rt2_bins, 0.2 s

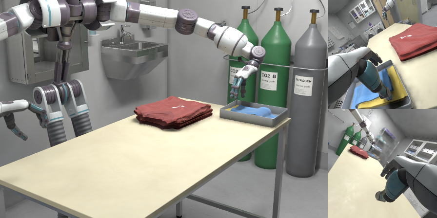R 576 -609 183, 18 46 -87, 30 81 50, 60, tips 21 18 153, 30 98 155, 6 98 155. L 724 556 106, -3 -20 -98, -17 97 -19, 111, tips 21 8 153, 30 -124 155, 6 -124 155. Base. Camera 2035 -1505 764, -64 71 -29, 74 67 0

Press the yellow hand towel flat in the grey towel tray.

0 128 128 128 128 128 128 126 128 128 128 128 128 128 128 128 128 125 126 128 123 129 130 16 128 128 128 128 128 128 128 128 128 128 128 128
